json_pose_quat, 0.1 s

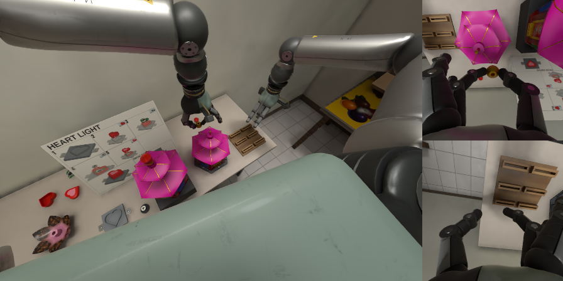R 484 -442 926, 0 0 -100, -44 90 0, 38, tips 0 -29 144, 23 103 129, 0 27 146, -23 100 132. L 431 -90 1067, -1 0 -100, -11 99 0, 19, tips 0 19 145, 23 -79 144, 0 -17 146, -23 -77 145. Base. Head -20 60. Camera 118 -26 1490, 47 -17 -87, -34 -94 0
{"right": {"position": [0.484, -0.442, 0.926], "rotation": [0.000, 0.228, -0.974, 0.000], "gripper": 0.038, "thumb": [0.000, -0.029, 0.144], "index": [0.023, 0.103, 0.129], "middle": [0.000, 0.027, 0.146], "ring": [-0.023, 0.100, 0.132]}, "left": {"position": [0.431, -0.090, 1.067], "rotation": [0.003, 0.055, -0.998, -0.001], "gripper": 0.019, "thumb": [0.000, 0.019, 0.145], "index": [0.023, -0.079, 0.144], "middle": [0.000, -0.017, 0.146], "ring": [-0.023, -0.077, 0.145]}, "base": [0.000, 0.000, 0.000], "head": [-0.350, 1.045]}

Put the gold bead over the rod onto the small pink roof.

{"right": {"middle": [0.000, 0.028, 0.146], "ring": [-0.023, 0.104, 0.128]}, "left": {"position": [0.419, -0.110, 1.064], "rotation": [0.003, 0.054, -0.999, 0.001], "gripper": 0.004, "thumb": [0.000, 0.006, 0.140], "index": [0.023, -0.078, 0.145], "middle": [0.000, 0.001, 0.139], "ring": [-0.023, -0.078, 0.145]}}
